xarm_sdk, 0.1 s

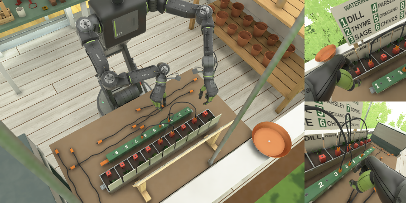R 545 -31 912, 32 8 -95, 44 -90 7, 13, tips 15 28 124, 16 67 126, 7 43 74, -10 41 65, -21 39 59. L 651 169 955, -2 -30 -95, -100 5 0, 15, tips 15 -26 124, 15 -68 126, 6 -44 75, -10 -40 66, -21 -39 60. Base. Camera 1141 -536 2206, -43 31 -85, 55 83 3
right.set_servo_cartesian([545.3, -31.3, 912.3, 175.8, -18.6, 27.3])
right.set_gripper_position(112)
right.move_thumb(15.1, 27.7, 123.8)
right.move_index(15.7, 67.3, 125.6)
right.move_middle(6.6, 43.5, 74.4)
right.move_ring(-9.6, 40.5, 65.0)
right.move_little(-21.1, 39.0, 59.1)
left.set_servo_cartesian([651.5, 168.6, 955.0, 179.9, -17.5, -92.8])
left.set_gripper_position(132)
left.move_thumb(15.2, -26.1, 124.5)
left.move_index(15.1, -68.4, 125.7)
left.move_middle(6.5, -43.7, 74.6)
left.move_ring(-9.7, -40.3, 65.8)
left.move_little(-21.4, -38.8, 59.6)
base.move(0.0, 0.0, 0.0)

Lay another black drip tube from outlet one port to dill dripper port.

right.set_servo_cartesian([524.6, -48.8, 914.4, 172.9, -10.9, 32.6])
right.set_gripper_position(125)
right.move_thumb(15.1, 26.5, 124.0)
right.move_index(15.3, 68.2, 125.6)
right.move_middle(6.5, 43.5, 74.6)
right.move_ring(-9.7, 40.5, 65.4)
right.move_little(-20.9, 39.0, 59.6)
left.set_servo_cartesian([609.5, 195.1, 949.2, 179.5, -10.2, -92.7])
left.set_gripper_position(129)
left.move_thumb(15.1, -26.0, 124.4)
left.move_index(15.1, -68.2, 125.7)
left.move_middle(6.4, -43.9, 74.4)
left.move_ring(-9.9, -40.4, 66.5)
left.move_little(-21.0, -38.9, 59.1)
